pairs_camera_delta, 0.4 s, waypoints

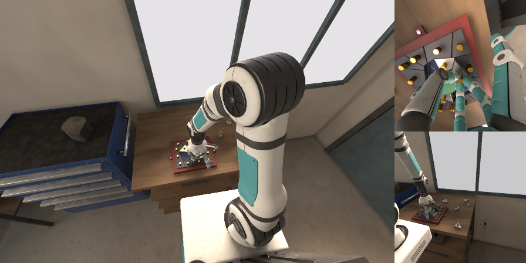R 0 137 828, 0 62 78, -92 31 -25, 6, tips 0 -11 146, 89 -29 145, 7 9 146, -7 9 146, -89 -29 145. Base. Camera 804, 0 -62 -79

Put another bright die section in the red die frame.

position x=+0 y=+6 z=+7 rotation rx=-0.1 ry=+0.1 rz=-0.7 grip=-6 thumb thumb_x=+0 thumb_y=+14 thumb_z=-9 index index_x=+0 index_y=+0 index_z=+0 middle middle_x=-8 middle_y=-10 middle_z=-8 ring ring_x=+8 ring_y=-10 ring_z=-8 little little_x=-1 little_y=+0 little_z=+0 | base forward=+0 left=+0 turn_left=+0.0
